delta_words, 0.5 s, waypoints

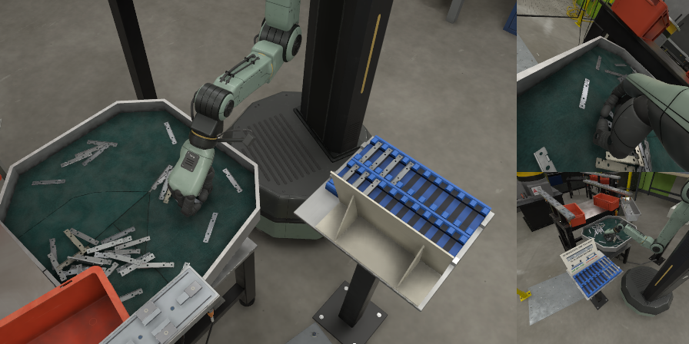R -153 1008 621, -1 100 -3, -51 -4 -86, 0, tips 22 42 128, 25 68 131, 8 52 82, -13 48 74. Base. Camera 1010, -1 81 58, 100 1 0

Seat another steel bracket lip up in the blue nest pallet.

R up 28 near 1t500506497i501494498m500501494r500502495 B500500500
